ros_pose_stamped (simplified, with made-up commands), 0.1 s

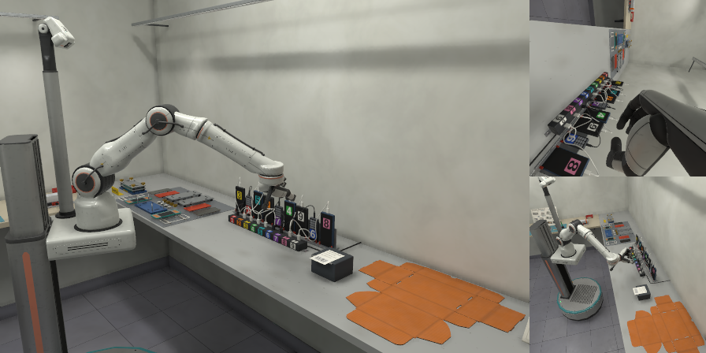R 782 -104 1046, 78 31 -55, -36 93 1, 8, tips 24 46 154, 25 88 157, 9 62 105, -14 57 94, -30 55 85. Base. Camera 148 -1640 1538, 32 92 -24, 94 -33 -1
pose: {position: {x: 0.7821, y: -0.1039, z: 1.0456}, orientation: {x: -0.159, y: 0.865, z: 0.090, w: 0.467}}
gripper: {position: 0.0079}
thumb: {thumb_x: 0.0242, thumb_y: 0.0456, thumb_z: 0.1545}
index: {index_x: 0.0252, index_y: 0.0879, index_z: 0.1567}
middle: {middle_x: 0.0088, middle_y: 0.0616, middle_z: 0.1051}
ring: {ring_x: -0.0140, ring_y: 0.0571, ring_z: 0.0938}
little: {little_x: -0.0303, little_y: 0.0552, little_z: 0.0849}
base: {forward: 0.0000, left: 0.0000, turn_left: 0.000}

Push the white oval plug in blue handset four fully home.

pose: {position: {x: 0.7790, y: -0.1162, z: 1.0450}, orientation: {x: -0.162, y: 0.871, z: 0.084, w: 0.457}}
gripper: {position: 0.0083}
index: {index_x: 0.0246, index_y: 0.0877, index_z: 0.1570}
middle: {middle_x: 0.0086, middle_y: 0.0618, middle_z: 0.1049}
ring: {ring_x: -0.0141, ring_y: 0.0571, ring_z: 0.0931}
little: {little_x: -0.0299, little_y: 0.0552, little_z: 0.0849}
base: {forward: -0.0001, left: 0.0001, turn_left: 0.000}
